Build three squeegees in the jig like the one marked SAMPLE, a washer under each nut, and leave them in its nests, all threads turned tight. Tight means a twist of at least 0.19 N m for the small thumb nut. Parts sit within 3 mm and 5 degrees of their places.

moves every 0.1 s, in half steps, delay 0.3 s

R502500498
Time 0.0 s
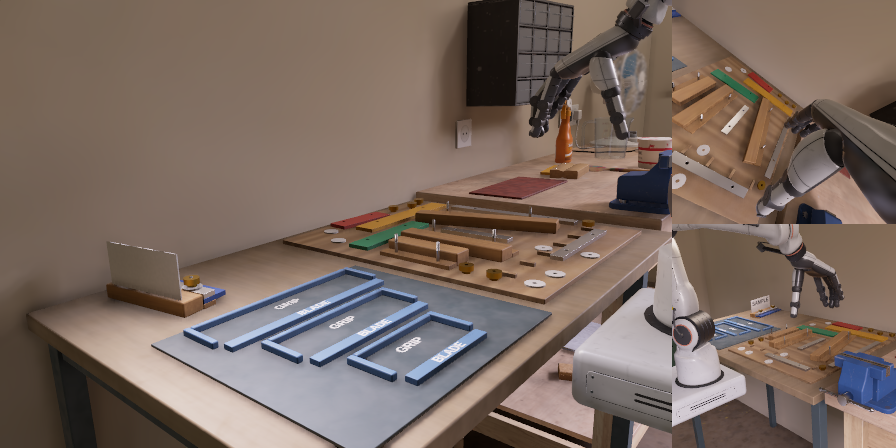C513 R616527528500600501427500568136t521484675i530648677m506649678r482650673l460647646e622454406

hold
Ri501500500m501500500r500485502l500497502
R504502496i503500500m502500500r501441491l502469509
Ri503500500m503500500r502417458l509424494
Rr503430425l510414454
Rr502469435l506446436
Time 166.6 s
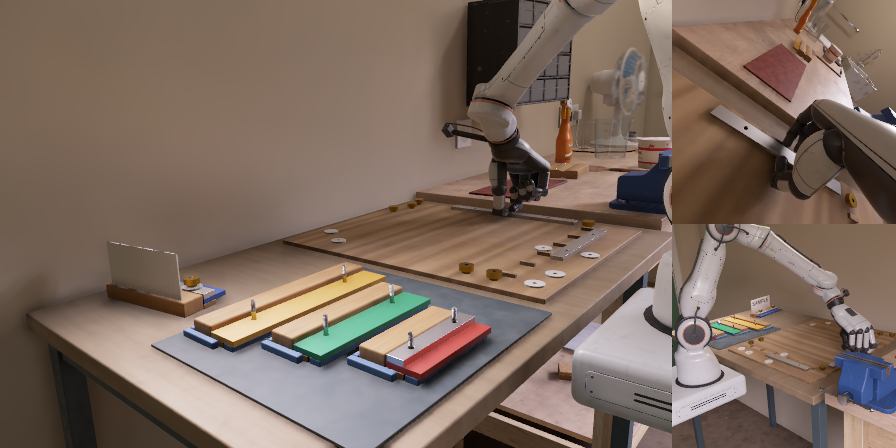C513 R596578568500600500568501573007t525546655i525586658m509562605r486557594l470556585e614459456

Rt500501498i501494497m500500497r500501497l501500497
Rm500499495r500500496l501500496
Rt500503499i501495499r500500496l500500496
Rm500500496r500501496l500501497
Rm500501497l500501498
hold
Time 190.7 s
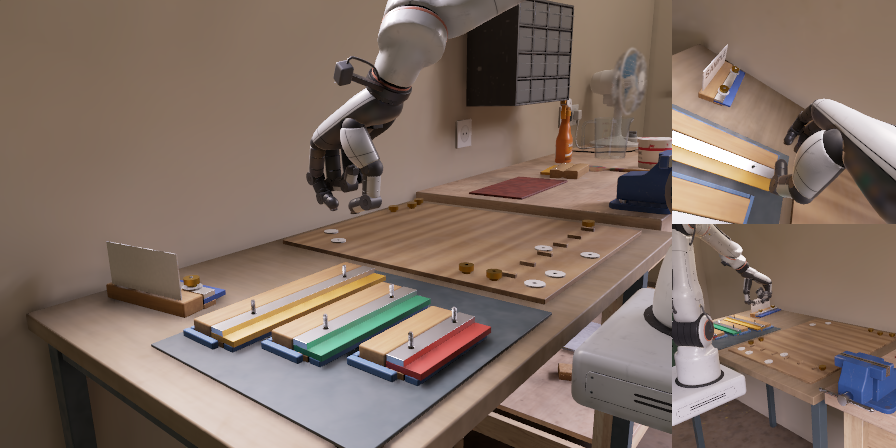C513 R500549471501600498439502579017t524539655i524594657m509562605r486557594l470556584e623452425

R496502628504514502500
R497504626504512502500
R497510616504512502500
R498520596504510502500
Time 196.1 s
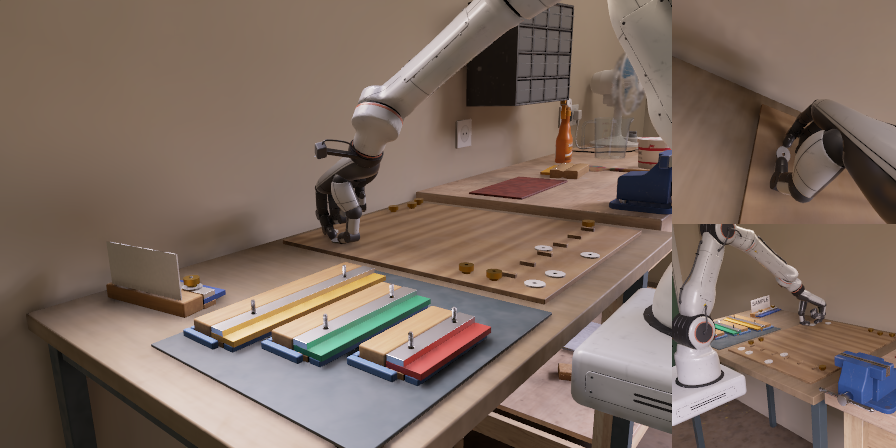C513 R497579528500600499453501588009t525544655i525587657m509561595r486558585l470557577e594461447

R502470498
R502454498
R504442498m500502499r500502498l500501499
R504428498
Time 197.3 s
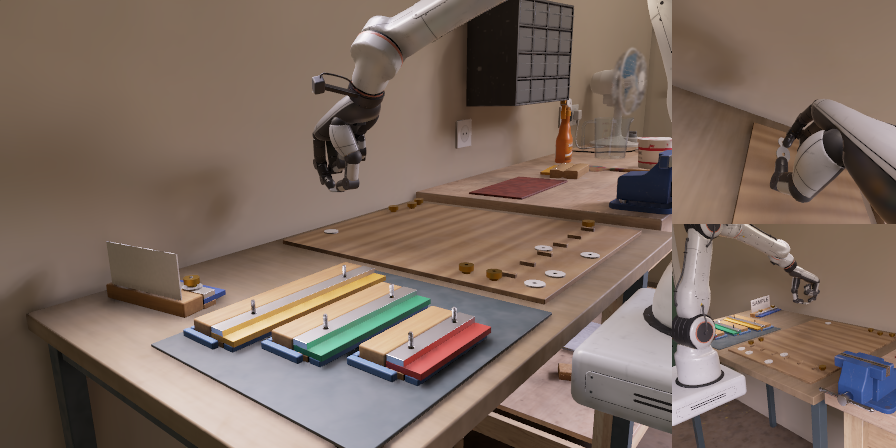C513 R498550517499600501453499588011t525544655i525587657m509564589r486560579l469560572e608455436

R505502374498500498500
R505502376
R503504376496500498500
R505508380
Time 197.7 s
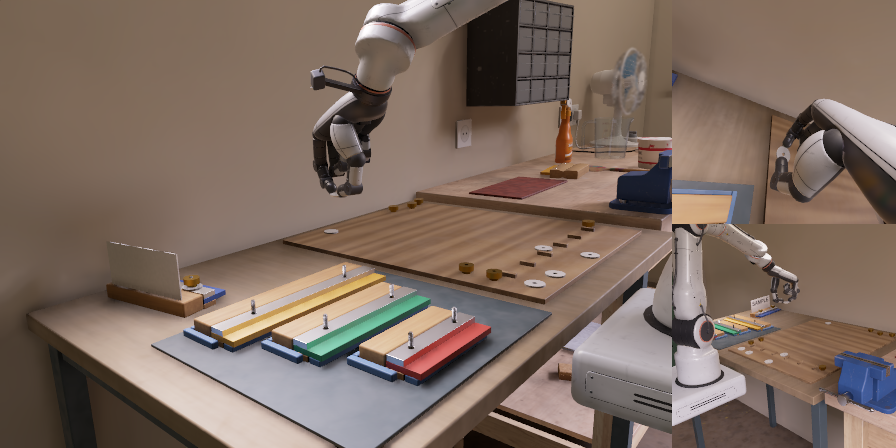C513 R499549491499600502454498589011t525544655i525587657m509564589r486560579l469560572e616453428

R505514390496500498500
R504526414
R503542438
R504558464496500498500
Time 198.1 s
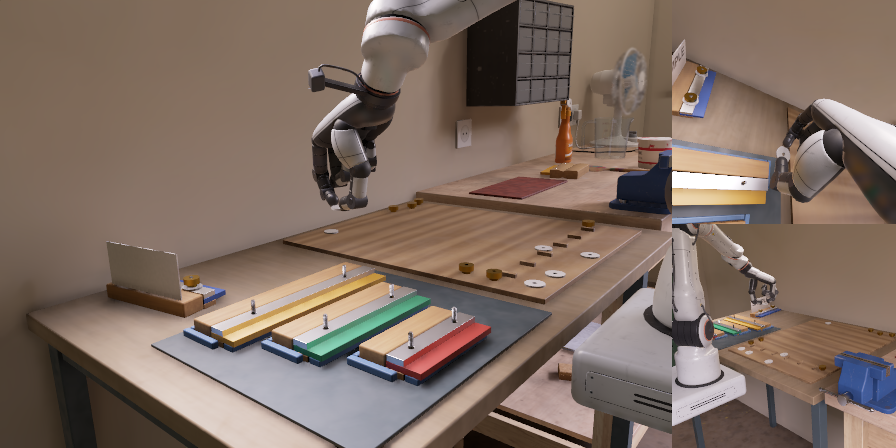C513 R499550466499600502454498589011t525544655i525587657m509564589r486560579l469560572e621452425

R505562484
R504558494
R504544498
R504528498
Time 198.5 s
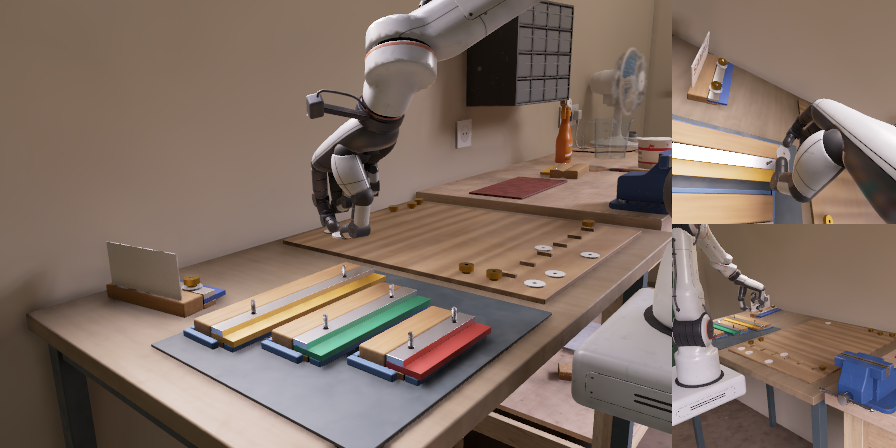C513 R499561458500600501455499589011t525544655i525587657m509564589r486560579l469560572e616452425

R504514498
hold
hold
hold
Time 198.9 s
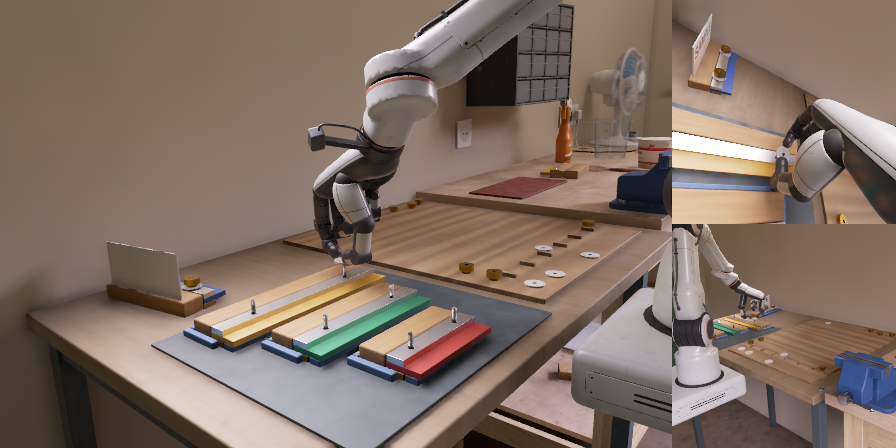C513 R499568457500600500454500589011t525544655i525587657m509564589r486560579l469560572e613453425

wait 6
R504502500
hold
R504504500
R504506498
R504508498
R502508498
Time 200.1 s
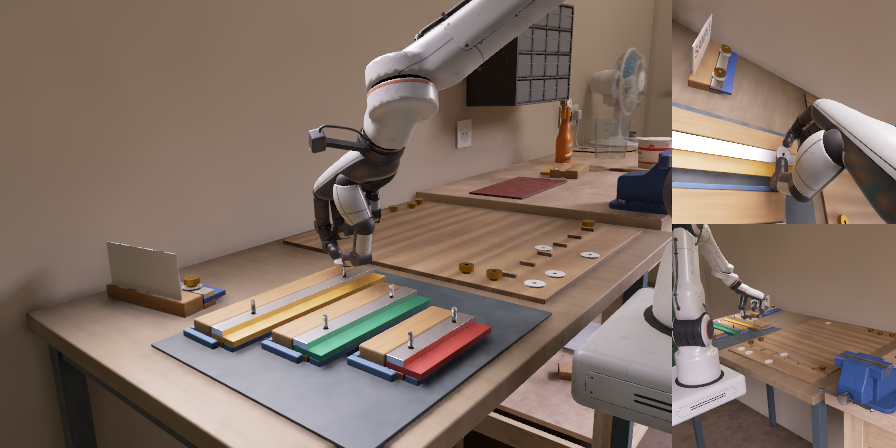C513 R499568458500600500454500589011t525544655i525587657m509564589r486560579l469560572e613453425

R502510498
R504512498
R504512498
R504510500
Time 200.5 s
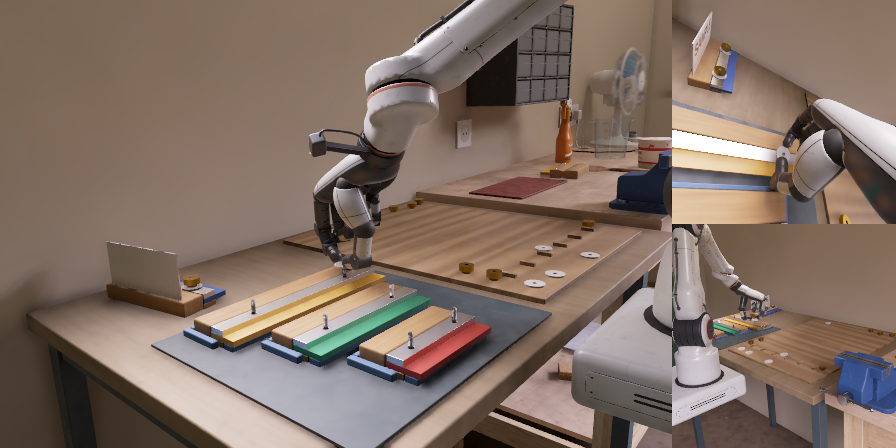C513 R499569458500600500454500589011t525544655i525587657m509564589r486560579l469560572e612453425

R504510500
R504510498
R502510498
R502508498
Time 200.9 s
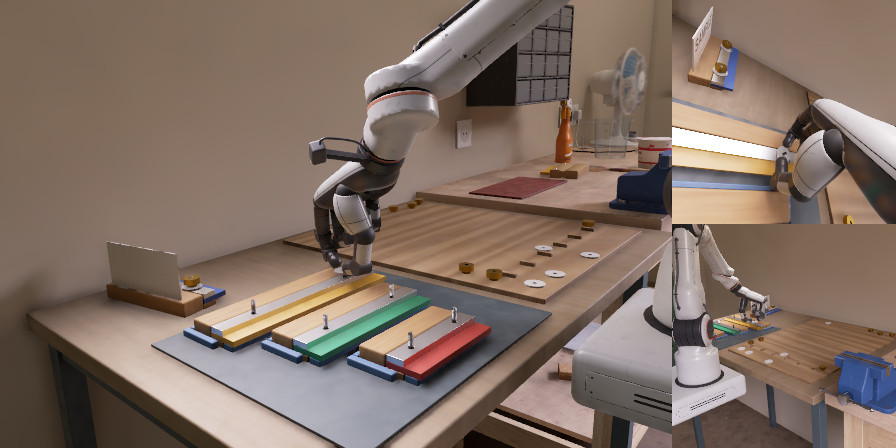C513 R499572458500600500454500589011t525544655i525587657m509564589r486560579l469560572e611453425

hold
hold
Rt500503499i500496498
R504500498t500501500i500499500
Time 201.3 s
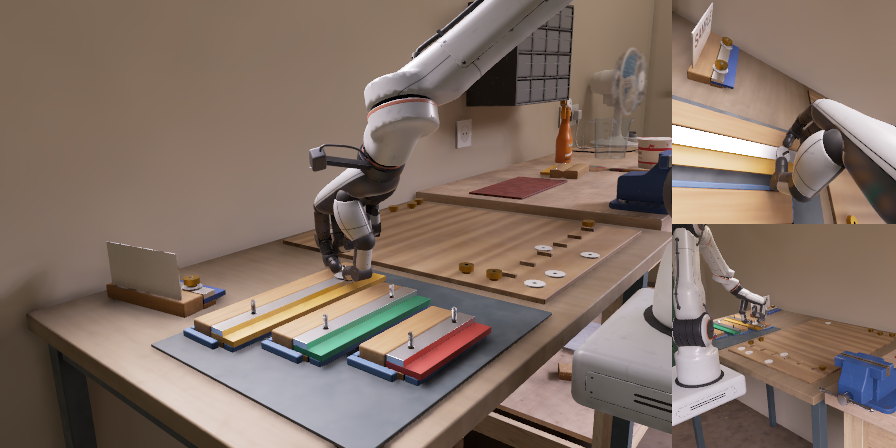C513 R499573458500600500454500589011t525544655i525587657m509564589r486560579l469560572e610453425

Rt500499500i500501500
Rt500498500i500502500
Rt500497500i500503500
Rt500496500i500504500
Ri499504500
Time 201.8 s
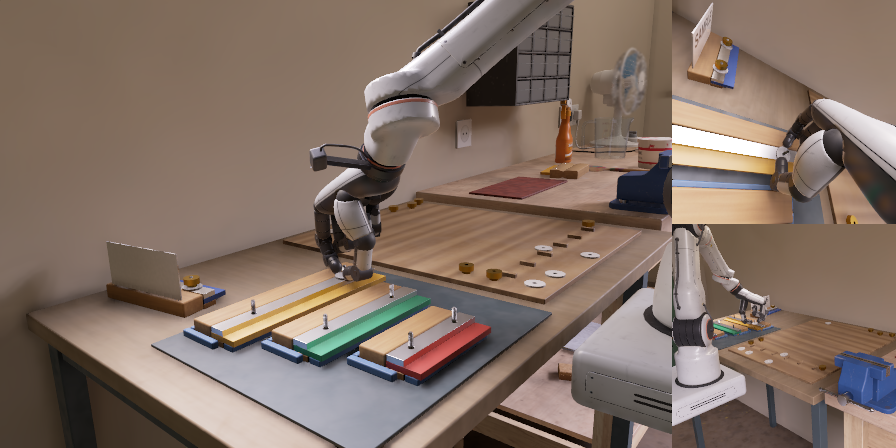C513 R499573458500600500454500589011t524543655i525588657m509564589r486560579l469560572e610453425

R502498500
R504492500
R504484498i500501500m500499505r500498503l500499502
R504466498m500498510r500498509l501497507
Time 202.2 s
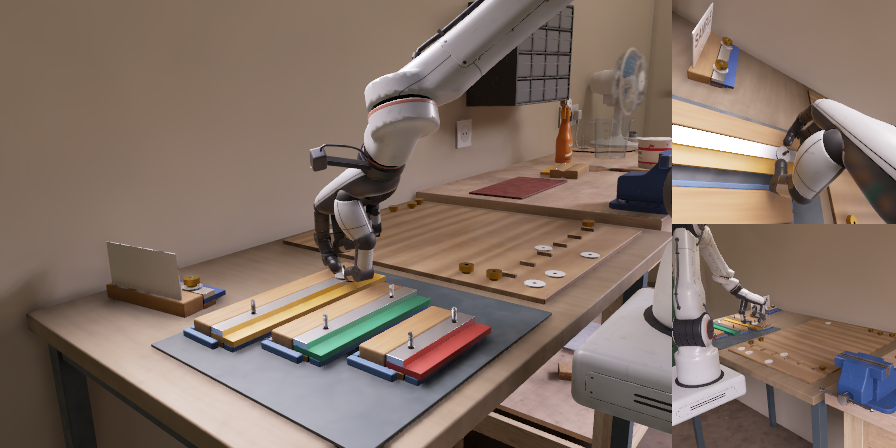C513 R499573458500600500454500589018t524539655i524592657m509564589r486560579l469560572e610453425

R504450498500502500500t500501500m500497511l501498505
R510442496500506500500m500500508r500499505l501498507
R522440497500514500500t499500500i500501500m500500506r500500503l500500504
R540454496500526498500t500499500r500500503l500500502
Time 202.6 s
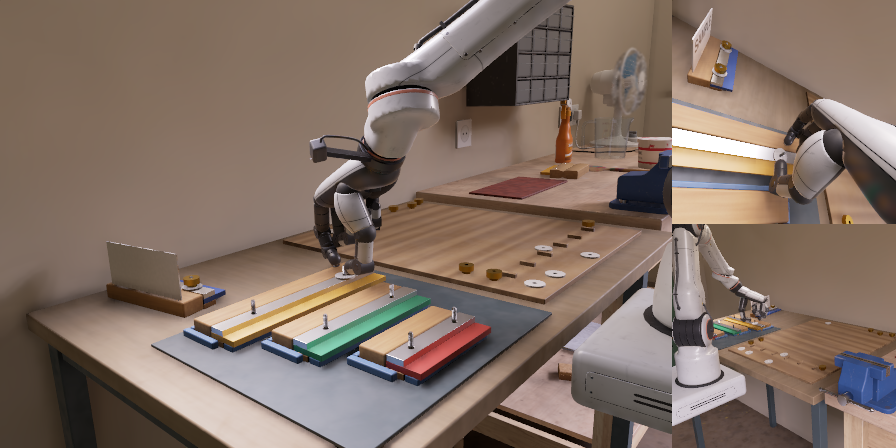C513 R499568458499600500455500589018t524539655i524593657m509562597r486558585l469557577e614453425

R556470494500538498500r500500503l500500502
R572486495500550498500m500500501r500500503
R586496496500558498500r500500503
R592502494500562498500l501499501
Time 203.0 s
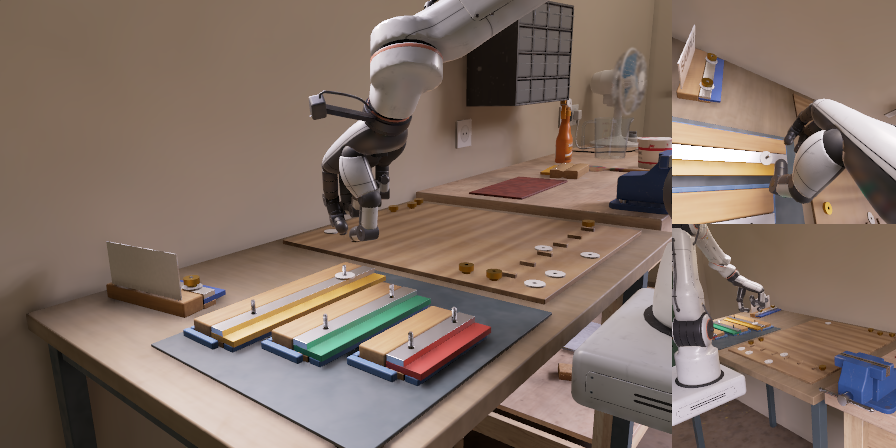C513 R505557457499600500468500595018t524539655i524594657m509562604r486558590l469557581e621452424

R590502492500562496500l501499501
R590504494500562496500l501499501
R590504494500562496500
R592502494498564496500
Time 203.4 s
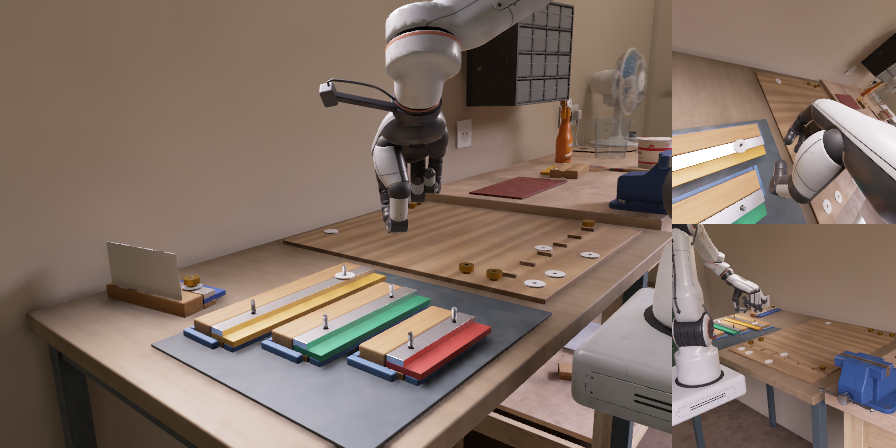C513 R523555457498600500511500599018t524538655i524595657m509562605r486557593l469556584e626452424

R592502494498564496500
R592502494498562496500
R592502494500562496500
R588504496500562496500
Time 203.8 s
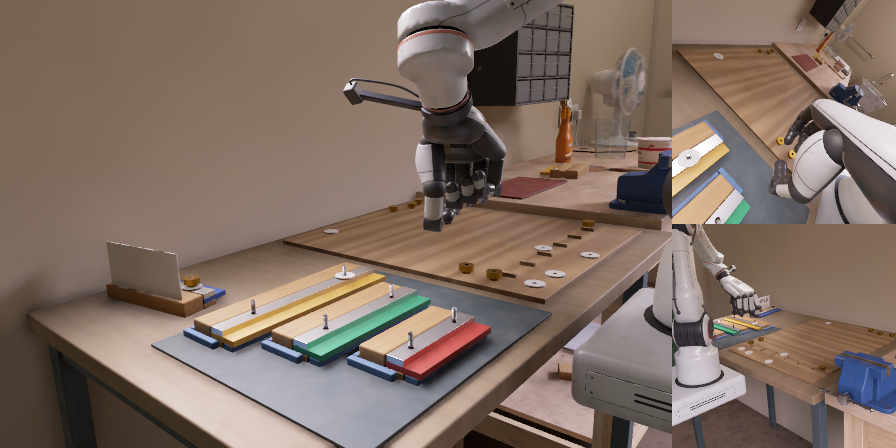C513 R542555456498600500555501583018t524538655i524595657m509562605r486557594l470555584e630452425

R582510496500558496500
R568522495498546496500
R552534496498534496500
R532548497500522496500
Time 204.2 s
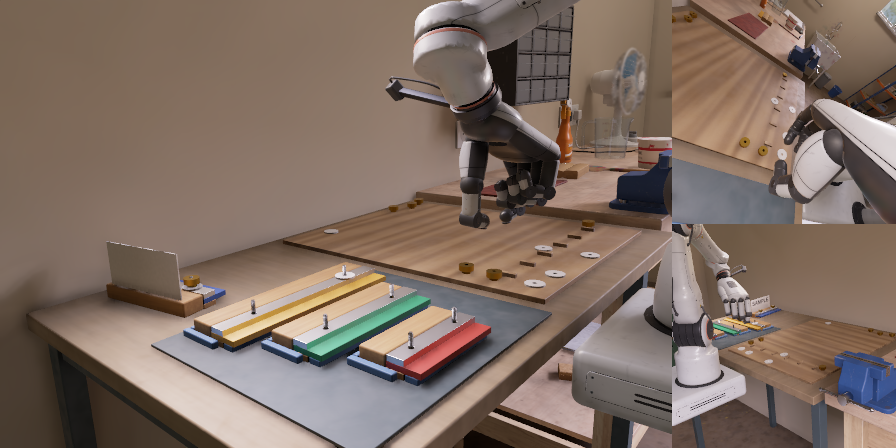C513 R561556455498600501586501550018t524538655i524595657m509562605r486557594l470555584e636452424

R518558499500510498500
R508554498500504498500
R504540498
R504526498
